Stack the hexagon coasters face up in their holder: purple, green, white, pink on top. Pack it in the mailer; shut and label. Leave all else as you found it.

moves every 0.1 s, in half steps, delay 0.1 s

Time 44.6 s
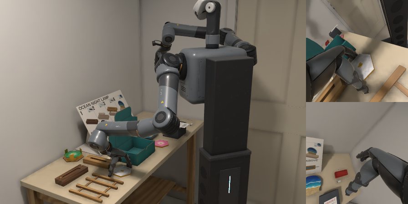C516 R510578714500600500471500596096t517487622i529606623m506607625r487540567e606534701 L456683581500600505429503430096t517513622i529394623m506393624r487460567e512604536

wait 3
L500506500t500494502i500504502m500506500
L500502500t500490502i499508501m500504500
Lt500488502i499512501m500509500
Lt500491501i499508500m500512500
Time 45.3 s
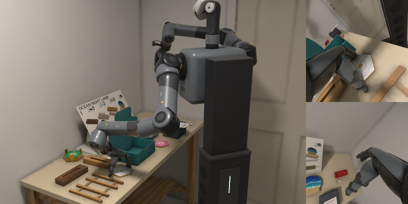C516 R509578714500600500471500596096t517487622i529606623m506607625r487540567e606534701 L456683581499600504429503430095t517510623i528401625m506396624r487460567e512604536

Lt500494501i500502500m500512500
Lt501491502i500502501m500500501r500500499
L502504500t501485503i500507502m500497501r500500497
Lt501480503i499510502m500499501
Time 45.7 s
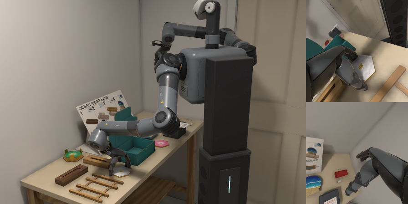C516 R510577714500600500471500596096t517487622i529606623m506607625r487540567e606534701 L456683581499600504428502430086t516507623i528403625m506404624r487460566e512604536

Lr500500497
Lt501481502i499512501m500503501r500500497
Lt502482502r500500497
Lr500500497
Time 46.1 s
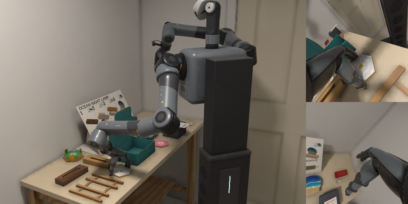C516 R509578714500600500471500596096t517487622i529606623m506607625r487540567e606534701 L456683581499600504429502430084t515504624i528403625m506404625r487460562e512604536

L502504500
L502496500m500502500r500499497
L502482500
L500464500
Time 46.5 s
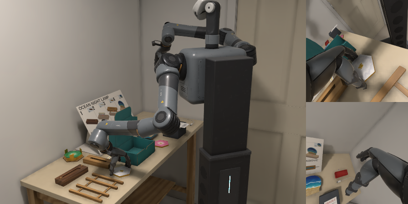C516 R509578714500600500471500596096t517487622i529606623m506607625r487540567e606534701 L456682581499600504429502430083t515504624i528403625m506405625r487459558e512604535

L500450498t503483501i499513501r500499499
L503432496500498500500
L507414493500494500500
L509402489500490500500
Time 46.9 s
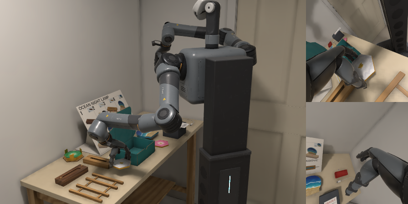C516 R509578714500600500471500596096t517487622i529606623m506607625r487540567e606534701 L457669580499600504430502429083t516503624i528402624m506405625r487458557e514600532

L509398489500486500500e535484490
L506396487500484498500e534498500
L500396486500484498500e522490495
L484400486500480498500
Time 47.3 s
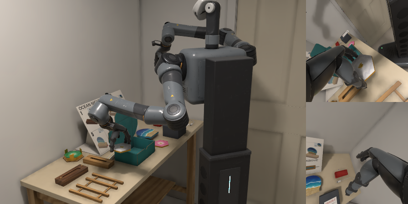C516 R509578714500600500471500596096t517487622i529606623m506607625r487540567e606534701 L458646578498600504437502422083t516503624i528402624m506405625r487458557e521595530

L464410488500478498500
L435432496502476500500
L412460505502474500500
L401492516500476500500
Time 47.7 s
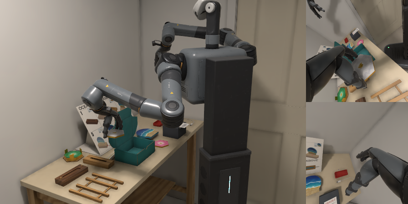C516 R510577714500600500471500596096t517487622i529606623m506607625r487540567e606534701 L448629577498600504452502413083t516503624i528402624m506405625r487458557e517592527

L401518527500478500500
L404534536500480500500
L412542541500484500500
L417548545500484502500t502484502i499515502r500499499
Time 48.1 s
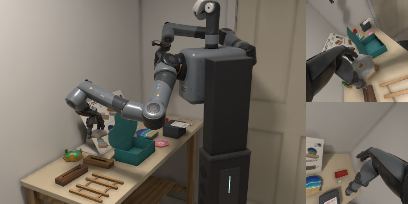C516 R509578714500600500471500596096t517487622i529606623m506607625r487540567e606534701 L427634583499600503466502406083t516503624i528402624m506405625r487458557e500595531

L421552548500486502500
L424556554500486502500
L429556557500486502500
L433558561500488502500
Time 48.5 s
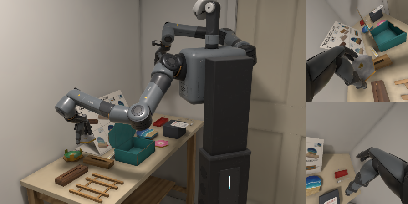C516 R509578714500600500471499596096t517487622i529606623m506607625r487540567e606534701 L409645593499600503476503403083t516503624i528403625m506405625r486457556e485599540

L435558563499488504500
L438558564499490504500
L440558566500492502500
L445556563500494502500
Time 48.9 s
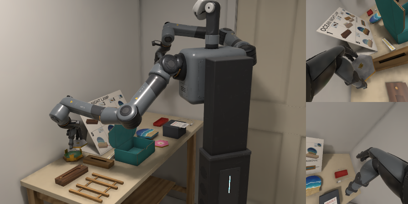C516 R509578714500600500471499596096t517487622i529606623m506607625r487540567e606534701 L395658607498600503484502401083t516503624i528403625m506405625r486457556e473603553

L451552561
L464538547
L476524531500498502500
L490512513
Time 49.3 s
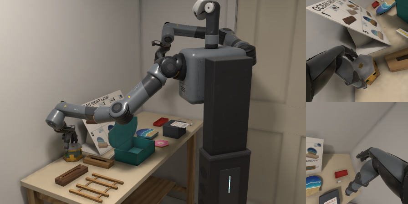C516 R509578714500600500471500596096t517487622i529606623m506607625r487540567e606534701 L386668618498600503486502401083t516503624i528403625m506405625r486457556e463604568

L498502502
hold
L500500500
hold
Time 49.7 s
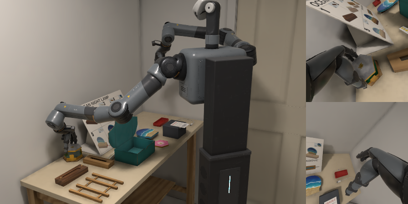C516 R509577714500600500471500596096t517487622i529606623m506607625r487540567e606534701 L385669619497600503487502401083t516503624i528403625m506405625r486457556e462604571

hold
hold
hold
hold
L500500500506498501500
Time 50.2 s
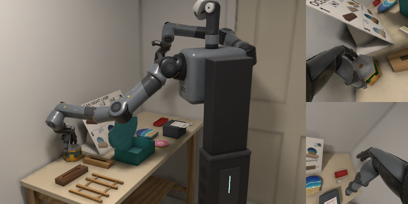C516 R509578714500600500471500596096t517487622i529606623m506607625r487540567e606534701 L385669619497600503487502401083t516503624i528403625m506405625r486457556e462604571

L498502500512498500500
L498502498518496502500
L500502498520494501500
L500504498516496502500
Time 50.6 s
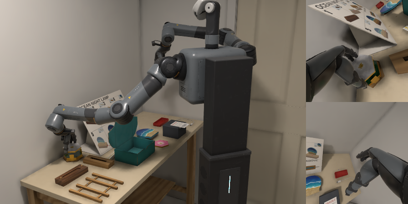C516 R509578714500600500471500596096t517487622i529606623m506607625r487540567e606534701 L384670620496599513489513401083t516503624i528403625m506405625r486457556e463605571

L500504500510498501500
L500506502506498499500
L500508500
L502510498
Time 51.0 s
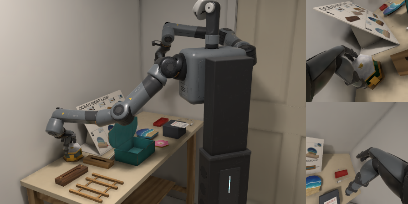C516 R509578714500600500471500596096t517487622i529606623m506607625r487540567e606534701 L384671620495598520491520402083t516503624i528403625m506405625r486457556e464606571

L501508496498500500500
L501506496494500501500
L500506498492500499500
L500508502490500499500t503485501i498516501
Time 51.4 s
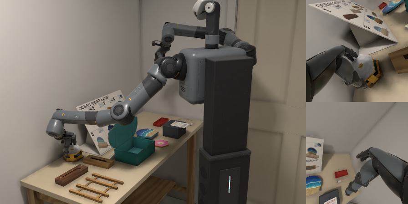C516 R509578714500600500471500596096t517487622i529606623m506607625r487540567e606534701 L384673619495598517491517402083t516503624i528403625m506405625r486457556e464606572

L501508504486500500500
L501508504486500500500
L501508504490500499500
L500508502490500497500
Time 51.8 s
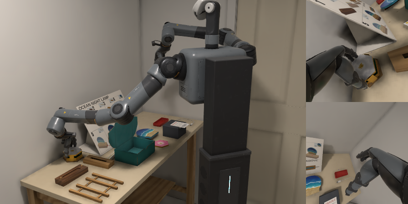C516 R509578714500600500471500596096t517487622i529606623m506607625r487540567e606534701 L384675619496600508491508401083t517504623i528404625m506406625r486457556e463606573

L498510502490500499500
L499510504
L500508502498500500500
L500504500t501483502i499514501
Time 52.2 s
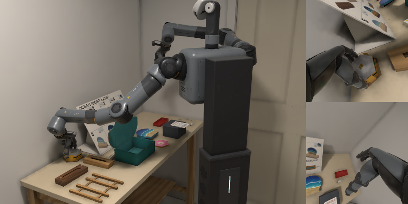C516 R509578714500600500471500596096t517487622i529606623m506607625r487540567e606534701 L384677620497600503491503400083t517504623i528404625m506406625r486457556e462606575

hold
hold
Lt501487502i499510502m499500500
L502498500t501496501i500504501
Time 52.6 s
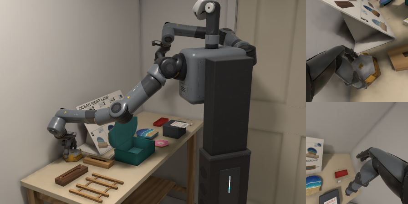C516 R509578714500600500471500596096t517487622i529606623m506607625r487540567e606534701 L384678620497600502491502400083t517504623i528404624m506406625r486457556e462606575

L502496500t500501500i500499500
L500496500t500502500m500499500
L500496500t500502500i500499500m500498500
L500494500t500502500i500498500m500497500
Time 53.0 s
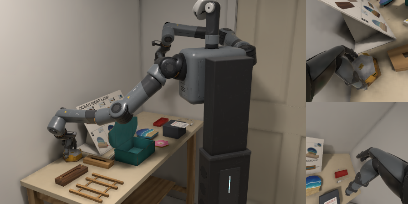C516 R509578714500600500471500596096t517487622i529606623m506607625r487540567e606534701 L384677620497600503492502400086t516506623i528402624m506405625r486457556e462606575

L502484498t501505499i501494500m500492500r500502504
L502468498t501506499i501493499m500490500r500503506
L501446494r500502507
L502426484500502498500t500502499r500500506
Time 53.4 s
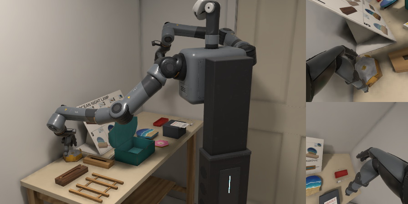C516 R509578714500600500471500596096t517487622i529606623m506607625r487540567e606534701 L384672620497600503491502400096t517512622i529394624m506395625r487460561e463605572

L504414467500506500500r500500504
L508412455500510500500
L514408452500512500500r500500501
L523406459500512498500r500500501
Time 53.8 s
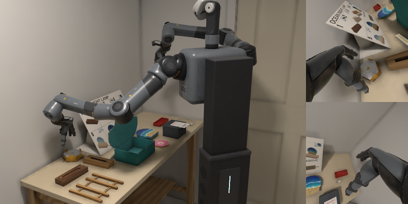C516 R509578714500600500471500596096t517487622i529606623m506607625r487540567e606534701 L385653612496600503486502401096t517513622i529394623m506394625r487460566e464601563

L535408475500512498500
L548412496500514498500e515480460
L561422521500514498500
L570438542500512498500
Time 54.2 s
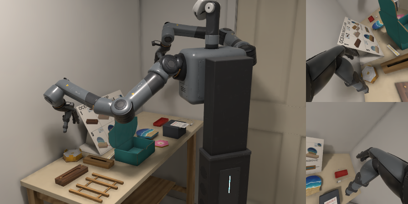C516 R509578714500600500471500596096t517487622i529606623m506607625r487540567e606534701 L394633609497600503477502403096t517513622i529394623m506394625r487460567e467596553

L574456557500510498500
L575470567500510498500
L574478573502510500500
L572486576502508500500
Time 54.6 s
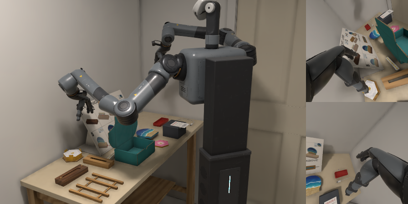C516 R509578714500600500471500596096t517487622i529606623m506607625r487540567e606534701 L410624622497600503469502405096t517513622i529394623m506394625r487460567e470597550

L572492576500508498500
L572498578500508498500
L572502578502506500500
L572502578502506500500
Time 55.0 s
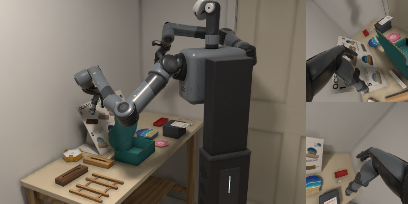C516 R509578714500600500471500596096t517487622i529606623m506607625r487540567e606534701 L426623639498600502463501407096t517513622i529394623m506394625r487460567e471600552

L572506576502506500500
L574512575502508500500
L574516573502508500500
L574518573500506500500
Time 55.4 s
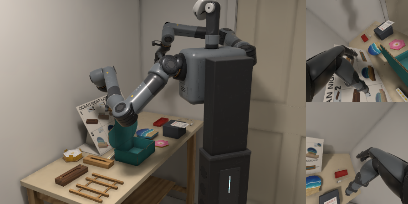C516 R509578714500600500471500596096t517487622i529606623m506607625r487540567e606534701 L443625656498600503459502409096t517513622i529394623m506394625r487460567e468602557

L575520571500506500500
L577524567502508500500
L580530562502508500500
L580536558502508500500
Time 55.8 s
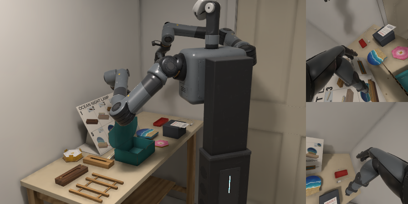C516 R509578714500600500471500596096t517487622i529606623m506607625r487540567e606534701 L460630671498600503454502411096t517513622i529394623m506394625r487460567e465604565

L581540550502508500500
L584548540502508500500
L586556525502510500500
L584562508502512500500
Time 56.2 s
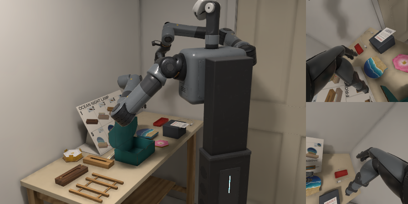C516 R509578714500600500471500596096t517487622i529606623m506607625r487540567e606534701 L478640681498600503448502415096t517513622i529394623m506394625r487460567e464607573

L575566487502512500500
L568570465500510500500
L560568448500508500500
L551566439502508500500
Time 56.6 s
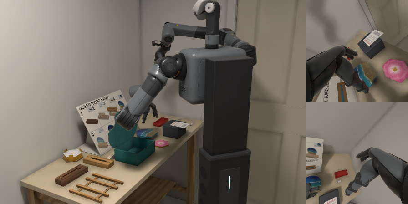C516 R509578714500600500471500596096t517487622i529606623m506607625r487540567e606534701 L494654677499600503441502419096t517513622i529394623m506393625r487460567e470611571

L544562434
L536556435500502500500e539490441
L526542448e531490456
L516526468e519492473
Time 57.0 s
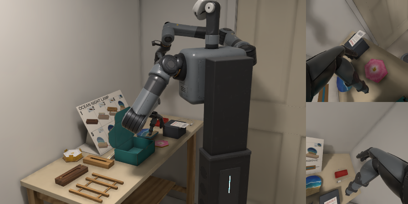C516 R509577714500600500471500596096t517487622i529606623m506607625r487540567e606534701 L503667662499600504439502421096t517513622i529394623m506393625r487460567e478610557

L508514485e509496489
Le502500498
hold
hold
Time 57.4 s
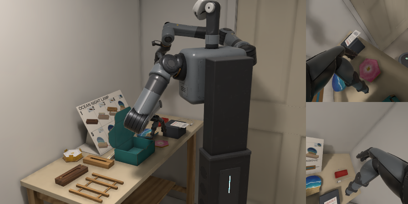C516 R509578714500600500471500596096t517487622i529606623m506607625r487540567e606534701 L505670660499600504439502421096t517513622i529394623m506393625r487460567e480609553

hold
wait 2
L502516500500502500500
L504534499500504500500
L506544499500504500500
